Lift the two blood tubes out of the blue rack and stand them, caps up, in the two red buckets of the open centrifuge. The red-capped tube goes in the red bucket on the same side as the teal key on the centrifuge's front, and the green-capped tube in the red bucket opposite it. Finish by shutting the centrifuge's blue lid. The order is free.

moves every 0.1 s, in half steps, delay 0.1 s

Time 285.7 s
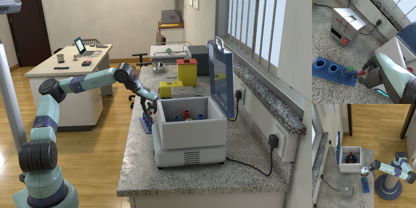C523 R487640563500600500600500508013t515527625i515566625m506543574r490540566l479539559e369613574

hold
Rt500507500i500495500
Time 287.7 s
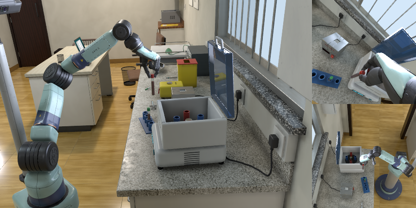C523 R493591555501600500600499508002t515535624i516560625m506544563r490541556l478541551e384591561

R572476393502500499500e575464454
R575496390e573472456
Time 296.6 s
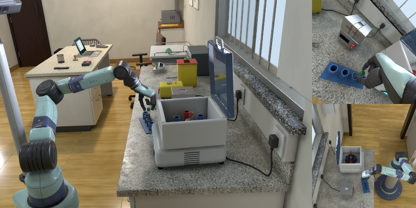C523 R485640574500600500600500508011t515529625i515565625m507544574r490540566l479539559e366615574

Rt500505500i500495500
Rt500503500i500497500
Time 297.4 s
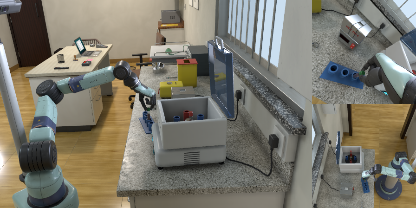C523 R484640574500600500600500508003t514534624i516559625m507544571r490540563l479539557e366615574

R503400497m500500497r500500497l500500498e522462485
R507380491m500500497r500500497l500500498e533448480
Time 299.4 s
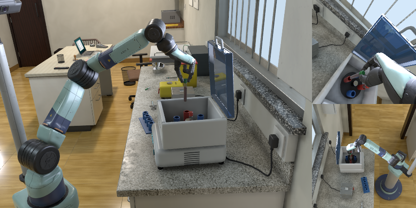C523 R527592527501600501600499508003t515534624i516559625m507545562r490543556l478542551e418585544

R501526497
hold
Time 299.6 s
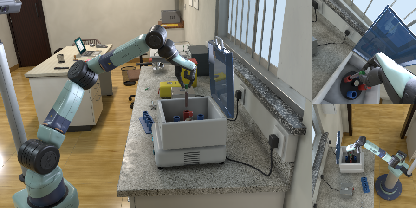C523 R527597526501600501600498508003t515534624i516559625m507545562r490543556l478542551e417586546

hold
hold
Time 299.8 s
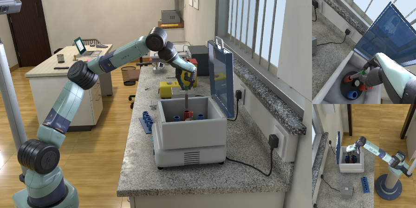C523 R527598526502600501600498508003t515534624i516559625m507545562r490543556l478542551e416586546

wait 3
R500508500
R501514497
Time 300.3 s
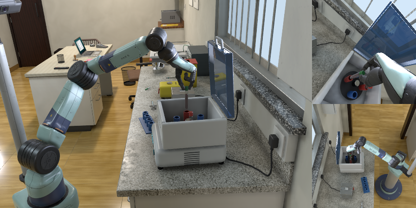C523 R527598526502600501600498508003t515534624i516559625m507545562r490543556l478542551e416586546

R501522497e500512513
R502524499
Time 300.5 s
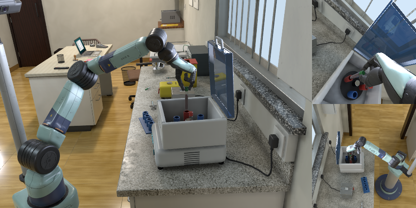C523 R527599526502600501600498508003t515534624i516559625m507545562r490543556l478542551e416587547

R500532500498500501500
R500540500
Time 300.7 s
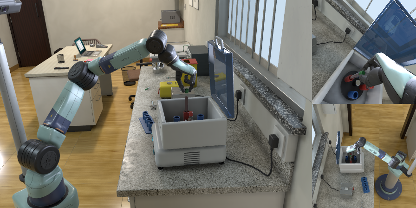C523 R528601526502600501600498508003t515534624i516559625m507545562r490543556l478542551e416588548

R501550502t503512497
R501554502
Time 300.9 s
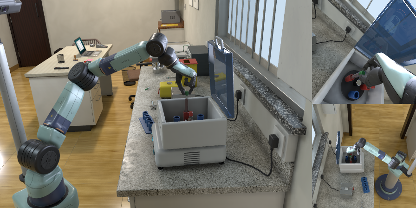C523 R528604526501600500600499508003t515534624i516559625m507545562r490543556l478542551e416589549

R501550502498500501500
R500542500
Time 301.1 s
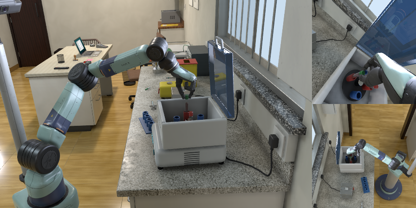C523 R528609526501600500600499508003t515534624i516559625m507545562r490543556l478542551e415590551

R500534500
R500524500
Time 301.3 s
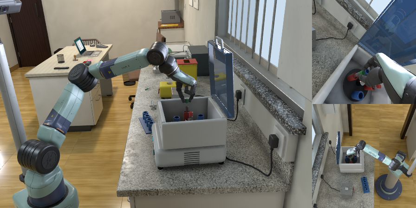C523 R528613526501600499600499508003t516534624i516559625m507545562r490543556l478542551e415591552

R500514500
hold
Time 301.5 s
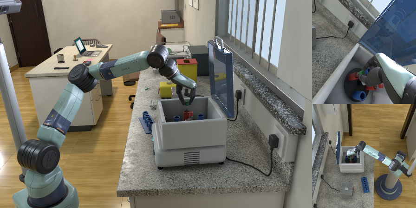C523 R528615526501600499600499508003t516534624i516559625m507545562r490543556l478542551e414592553

hold
Rt502509498i501492498
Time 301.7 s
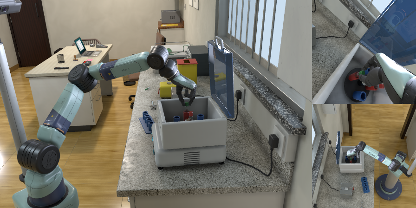C523 R528616526501600499600499508003t516534624i516559625m507545562r490543556l478542551e414592553

Rt500503499i500497499
Rt500499500i500501500
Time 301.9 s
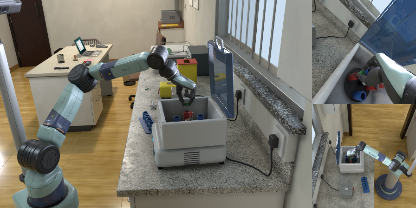C523 R528616526501600499600499508003t516534625i516560625m507545562r490543556l478542551e414592553

Rt500497500i500503500
hold
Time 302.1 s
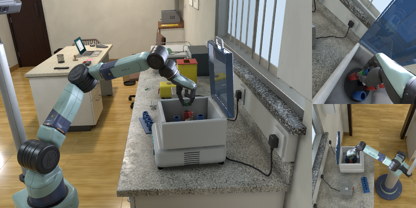C523 R528616526501600499600499508005t515533625i516561625m507545562r490543556l478542551e414592553

hold
Rt500498500m500499503r500498502l500499502
